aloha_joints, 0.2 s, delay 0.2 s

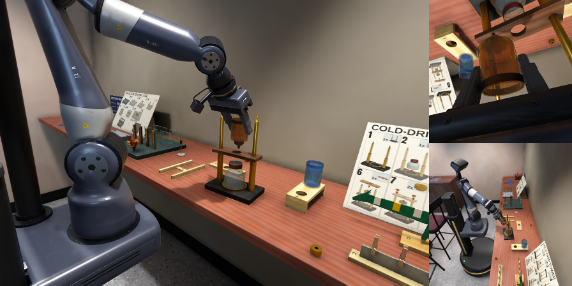R joints 36 -5 111 25 46 -46, 392 -155 226, 57 -3 -82, 5 100 0, 50. Torso joints 374. Base. Camera -145 -534 360, 72 64 -27, 67 -74 4
[0.626, -0.084, 1.942, 0.442, 0.806, -0.810, 0.45, 0.374, 0.000, 0.000, 0.000]

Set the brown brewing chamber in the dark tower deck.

[0.514, -0.109, 1.960, 0.408, 0.790, -0.730, 0.41, 0.374, 0.000, 0.000, 0.000]
